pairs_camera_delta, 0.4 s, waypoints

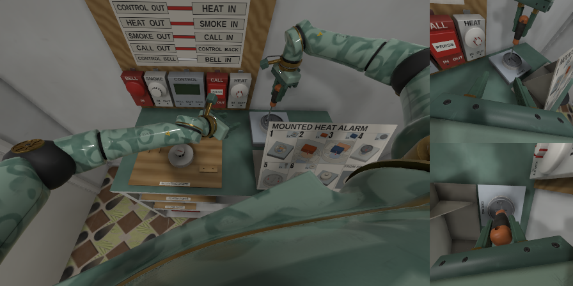R 250 -194 644, 0 55 83, -23 -81 54, 33. L 58 -84 585, 62 -24 74, 69 61 -39, 54. Base. Camera 1512, 0 -54 -84

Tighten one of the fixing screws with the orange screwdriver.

R: position x=+0 y=+1 z=+0 rotation rx=+0.0 ry=-29.7 rz=-44.4 grip=-10 | L: position x=+0 y=+0 z=+0 | base forward=+0 left=+0 turn_left=+0.0
